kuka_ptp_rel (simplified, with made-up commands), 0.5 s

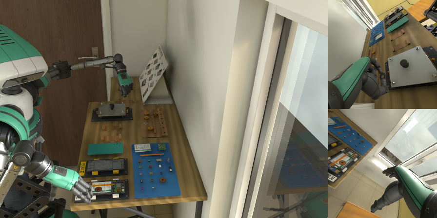R joints -4 46 60 135 72 -109 5, 322 -435 1029, 0 0 -100, 100 0 0, 96, tips 15 -12 123, 21 106 124, 4 106 125, -13 107 122, -28 104 102. L joints 73 73 -54 73 115 -87 -74, 505 434 952, 2 -1 -100, -30 95 -1, 9, tips 18 -30 106, 18 -64 108, 6 -44 65, -10 -42 57, -22 -41 52. Torso joints 220. Base. Camera 507 -1190 1761, 13 87 -48, 99 -13 3

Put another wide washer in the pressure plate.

R: PTP_REL {A1 0.05, A2 0.02, A3 0.09, A4 0.06, A5 0.08, A6 -0.09, A7 0.05}
L: PTP_REL {A1 -1.26, A2 0.36, A3 -4.49, A4 -1.97, A5 2.01, A6 3.07, A7 -5.54}
L: GRIP(5.4)
L: SET_thumb({thumb_x -1.0, thumb_y 0.2, thumb_z 0.4})
